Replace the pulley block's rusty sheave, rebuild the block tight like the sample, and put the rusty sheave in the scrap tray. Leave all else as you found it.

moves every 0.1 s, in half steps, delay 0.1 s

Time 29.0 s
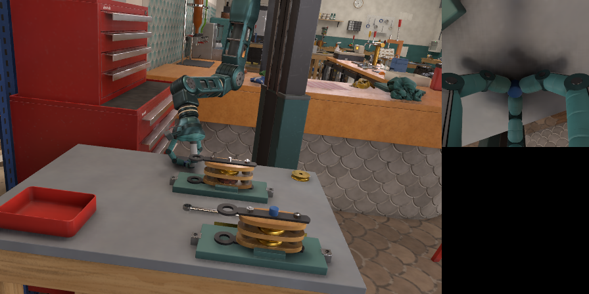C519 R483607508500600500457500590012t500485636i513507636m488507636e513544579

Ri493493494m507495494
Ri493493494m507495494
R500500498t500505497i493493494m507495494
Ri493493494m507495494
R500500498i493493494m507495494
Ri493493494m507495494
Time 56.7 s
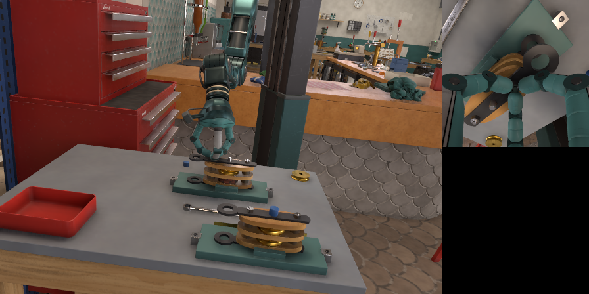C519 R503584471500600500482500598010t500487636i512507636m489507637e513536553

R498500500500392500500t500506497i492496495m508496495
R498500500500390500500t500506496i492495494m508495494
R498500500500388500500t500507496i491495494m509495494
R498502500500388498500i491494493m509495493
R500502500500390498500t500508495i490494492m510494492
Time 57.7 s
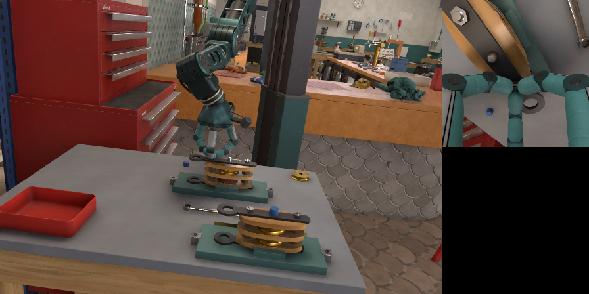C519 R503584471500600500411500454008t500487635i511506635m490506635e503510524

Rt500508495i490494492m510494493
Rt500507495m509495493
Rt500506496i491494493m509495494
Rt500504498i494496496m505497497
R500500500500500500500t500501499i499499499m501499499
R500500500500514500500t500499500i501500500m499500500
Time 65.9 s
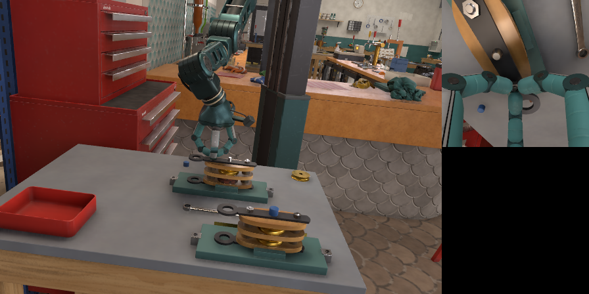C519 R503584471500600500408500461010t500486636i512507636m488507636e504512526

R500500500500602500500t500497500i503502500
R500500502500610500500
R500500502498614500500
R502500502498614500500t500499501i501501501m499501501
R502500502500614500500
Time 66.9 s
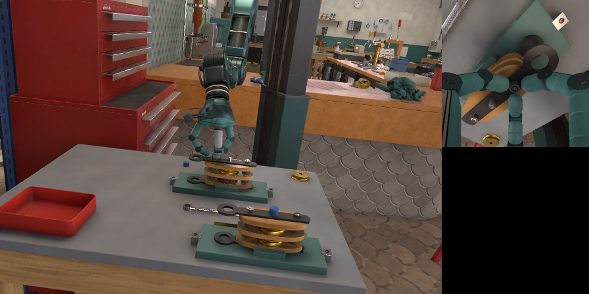C519 R503584471500600500486500599018t500482637i515509637m485509637e513536552

hold
R500504500t500503500i498499500m502499500
R500506500t500503498i497498498m503498498
R500504500500492500500t500510494i487493491m513493491
R500500500500480500500t500504500i497498500m503498500
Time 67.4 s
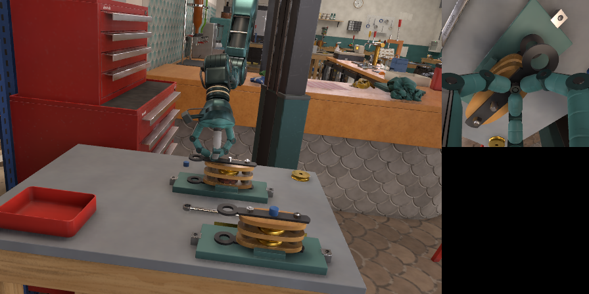C519 R503584471500600500487500599013t500485636i513508636m487508636e514536553

R498500502502452500500t500506496i492495494m509495494
R498500500502424500500t500513490i482489483m518489483
R498502500500408500500t500514488i480489480m520489480
R500500500500412498500
R500496500500444498500t500515488i480488480m521488479
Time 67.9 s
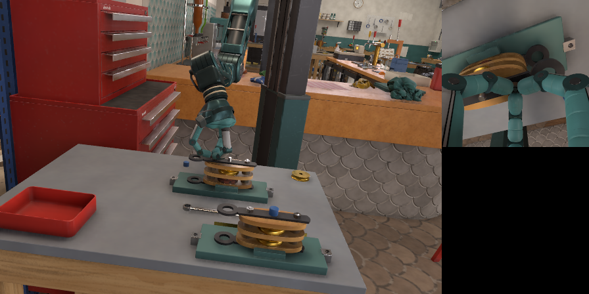C519 R503584471499600500435500576008t500488635i511506635m489506635e510533549

R500490500t500514489i481489482m519489481
R500492500500496500500t500513490i482490483m518489483
Rt500512491i483490485m518490484
Rt500511491m517490484
Ri484491486m516491485
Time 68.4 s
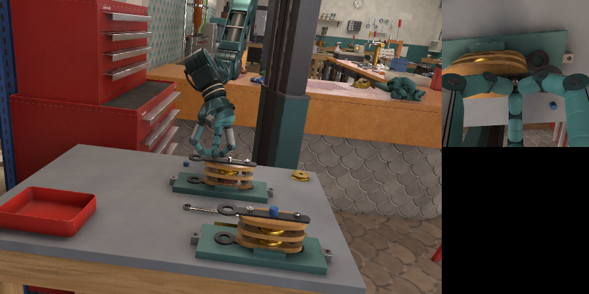C519 R503583471500600500423500563008t500488635i511506635m489506635e508531545

Rt500511492
Rt500510492m516491486
R500494504500502500500i485491487
R503484506500504500500
R510478517500508500500
R518478534500512500500
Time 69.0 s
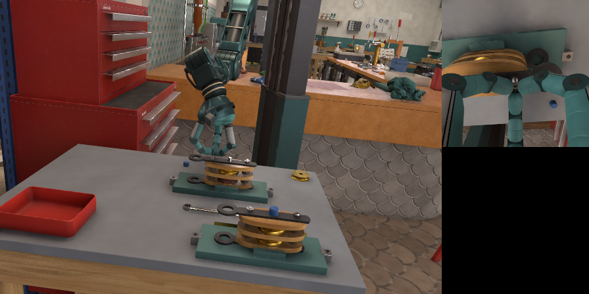C519 R503581472500600500424500565008t500488635i511506635m489506635e509532547

R529484555500516500500
R541492576500518500500
R546500585500520500500i485492487m515492486
R546510585502522500500
R539526572502522500500
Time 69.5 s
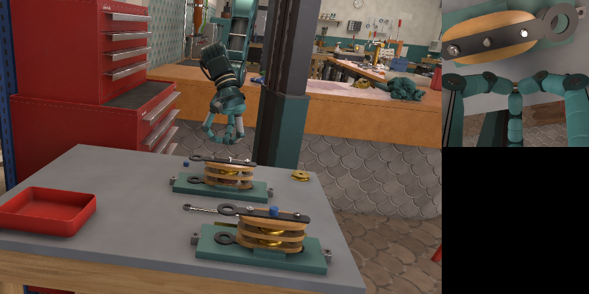C519 R511578487500600499434500575008t500488635i511506635m489506635e514540562

R531546557500520500500
R523568542500520500500
R518586532502522500500
R511590523500520500500
R508580515500516500500
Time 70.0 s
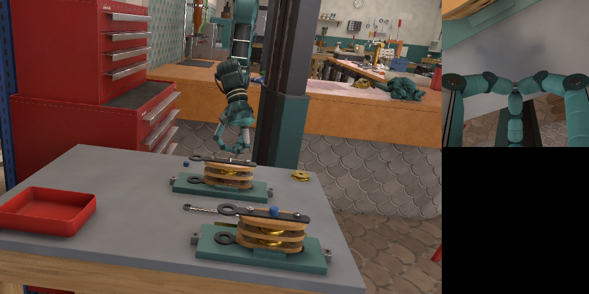C519 R519592502500600500450500587008t500488635i511506635m489506635e520545581

R505562509500510500500
R502542504
R500524500
hold
R500502500
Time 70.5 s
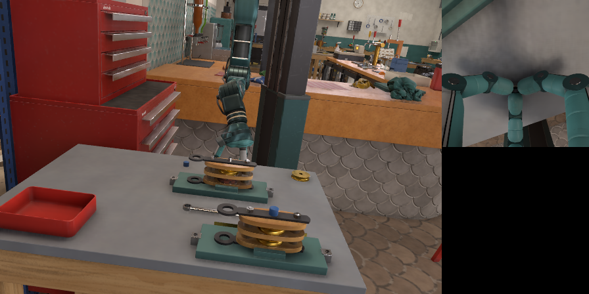C519 R520607504500600501457499590008t500488634i511506635m489506635e521546585

Ri484491486m516491485
hold
Rt500505496i491495494m509495493
R500500500t500501500i499500500m501500500
R500498500t500499500i501500500m499500500
Rt500498500i502501500m498501500
R500498500t500497500i502501500m498501500
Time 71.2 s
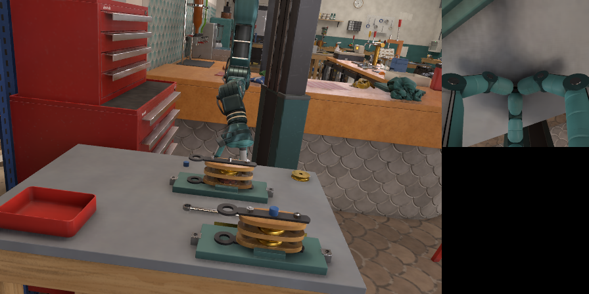C519 R520607504500600500457500590008t500488635i511506635m489506635e521546585

Rt500496500i503502500m497502500
Rt500495501i504502501m496502501
Ri504502501m496502501
Rt500497501
Ri502501501
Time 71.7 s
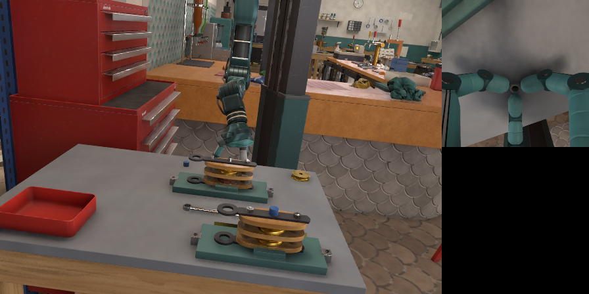C519 R520607504500600500457500590019t500481635i515509636m484509636e521546585

Rt500499501
R500500498
hold
hold
hold
R500480498t500502499i498499499m501499499
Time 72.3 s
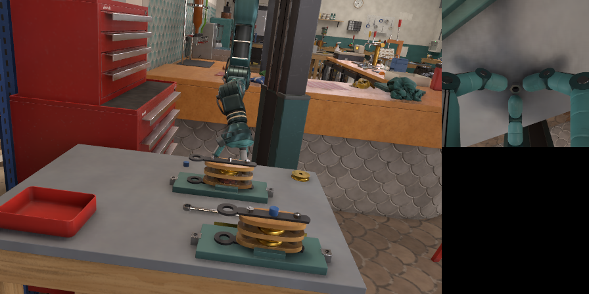C519 R520607504500600500457500590022t500480636i517510636m483510636e521546585

R500458496t500505498i495497497m505497497
R501432492t500502499i498499499m502499499
R502414484t500500501i501500501m500500501
R505404473m498501502
R506410465
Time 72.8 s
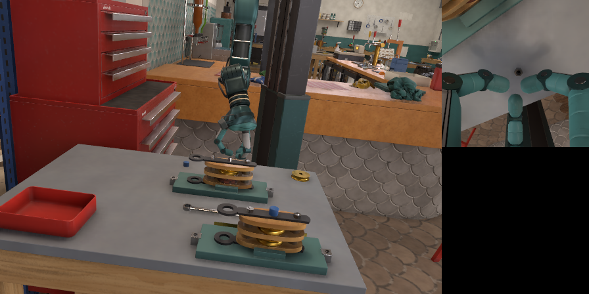C519 R520591501500600500457500590017t500483636i515508635m486508635e521545583

R509430453
R511450436
R512474416
R515490404
R515502408
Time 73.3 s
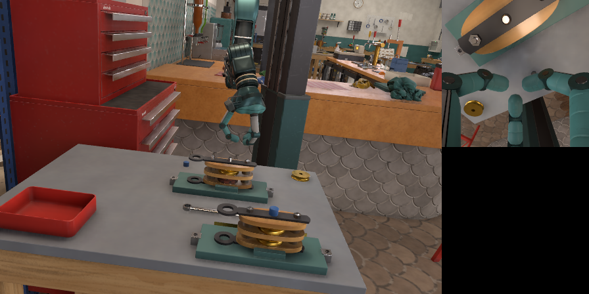C519 R524577482500600501457499590019t500482637i516509636m485509636e520540560

R513512422
R506522449
R503528473
R501530492
R502526500
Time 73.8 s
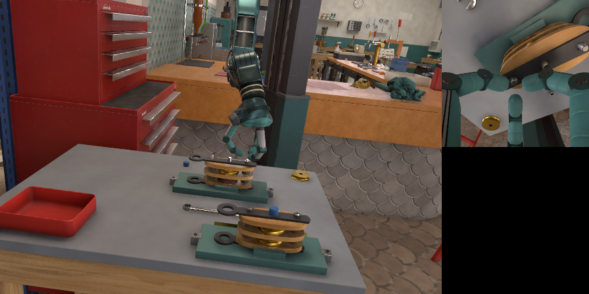C519 R526582469500600501457499590019t500482637i516509636m485509636e520535550

R500516502
hold
hold
R500504500t500506499i496498500m504498500
R500504500500498500500t500506499
R500504500500492498500t500505500m504498500
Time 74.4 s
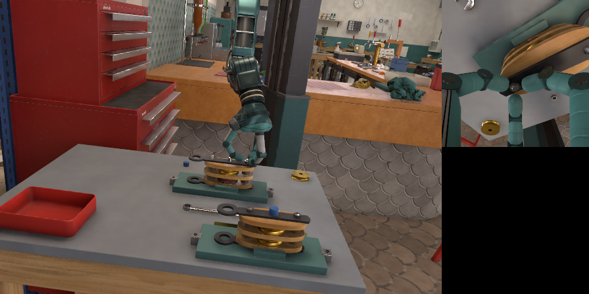C519 R526584469499600500457500590015t500485636i514508636m486508636e520535550

R500504500500480498500t500501499i498499498m503498498
R498502500500448500500t500503498i495497496m506497496
R498500502500416500500t500502499i497498498m503498498
R498500500500402500500
R498500500500400500500t500503498i496498498m503498498
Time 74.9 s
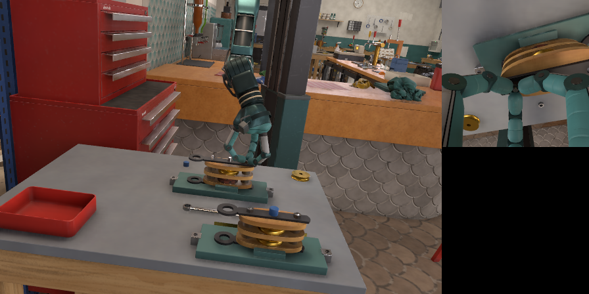C519 R526585469500600500422500563009t500487636i512507635m489506635e517532545

R500500500500398500500t500504498m504497497
R500500500502398500500i495497497m505497497
R500500500502398500500t500505497i494496496m506496496
R500500500500402500500
R500500500500412498500t500506497i493496495m507496495
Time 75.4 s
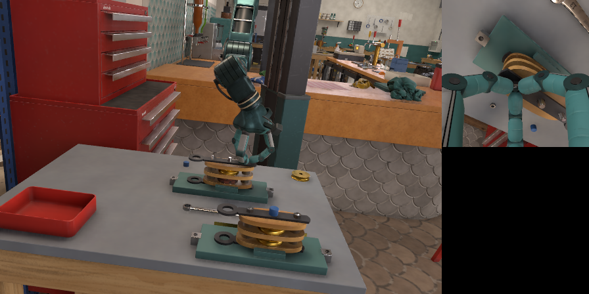C519 R526585469499600500401499484008t500488636i511507635m489506635e515521532

R500500500500424498500t500506496i492495494m508495494
R500500500500436500500
R500500500500460500500t500507495i491494493m509495493
Ri490494493m510494493
Ri490494492m510494492
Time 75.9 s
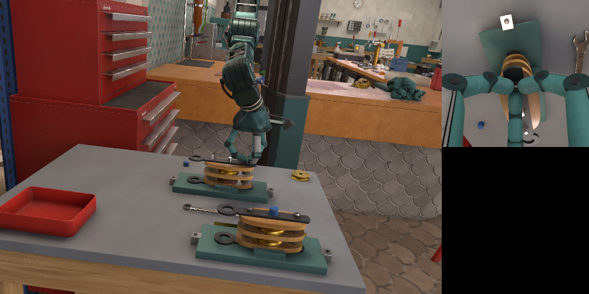C519 R526585469500600500430500429008t500488635i511507635m489506635e517505519

Rt500508495i489493492m511494492
Rt500506496i492495494m508495494
Rt500502499i497498499m502499499
R498500498500506502500t500499500i501500500m499500500
R498500498500530502500t500498500i501501500m499501500
R498500498500554500500t500497500i502501500m498501500
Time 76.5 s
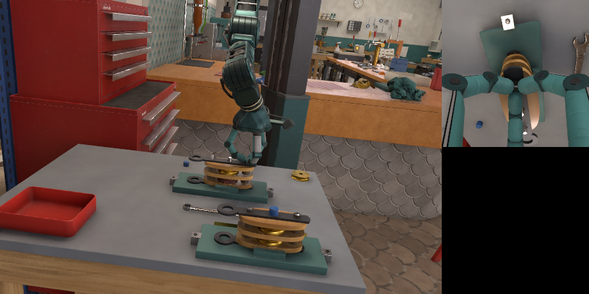C519 R526584469500600500429500429008t500488635i511506636m489506636e517504519

R498500500500566498500t500497500i503502500m497502500
R498500500500582500500t500497500
R500502502500600500500m497502500
R502500504500610500500t500498501i501501501m498501501
R500500504500614500500
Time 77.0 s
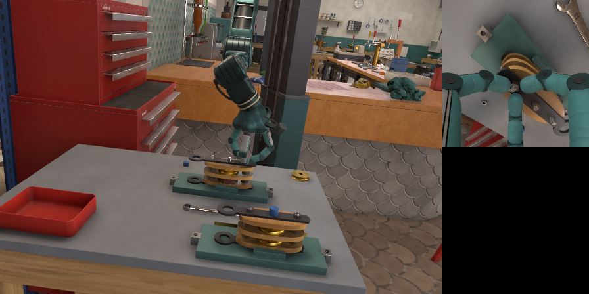C519 R525585469499600500400499499016t500484636i514508636m486508636e515525536

R500500502498614500500i501501501
R500500500498614500500
R502500500500614500500
R502500500500612500500
R502498500498580500500
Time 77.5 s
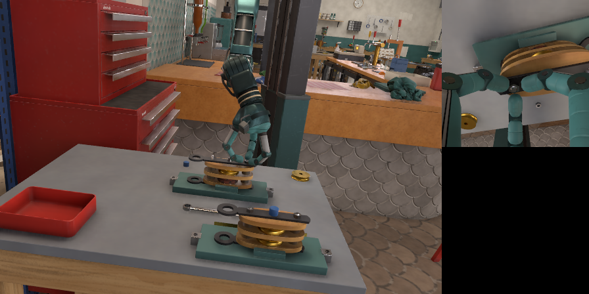C519 R525584469500600501440499580018t500482637i515509636m485509636e519534548

R502502502498536500500
hold
R498500500500502500500
hold
hold
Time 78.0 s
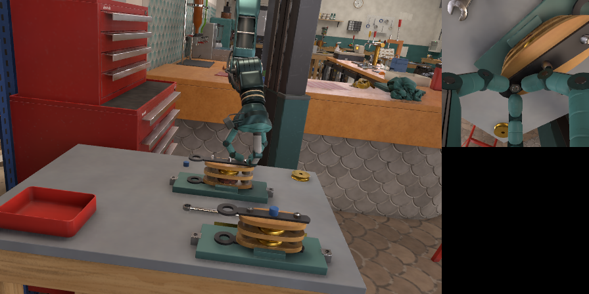C519 R526584469500600500473500596018t500482637i515509636m485509636e521536552

hold
hold
R500502500t500504500i497498500m503498500
Rt500505500i496498500m504498500
R500502500500494500500t500505500i496498500m504497500
R500502500500480500500t500503498i496498497m504498497
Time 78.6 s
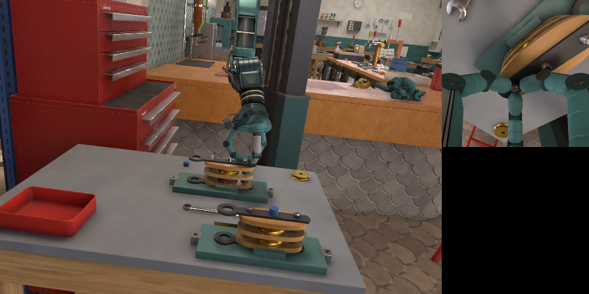C519 R525585469500600500473500596012t500486637i513507636m487507637e521536552

R500500500500444500500t500505496i493496495m507496495
R498502500502410500500t500502498i497498497m504498497
R498502500502392500500t500503499i496498498m504498498
R498500500500390500500m505497498
R498500500500388498500t500504498i495497497m506497497
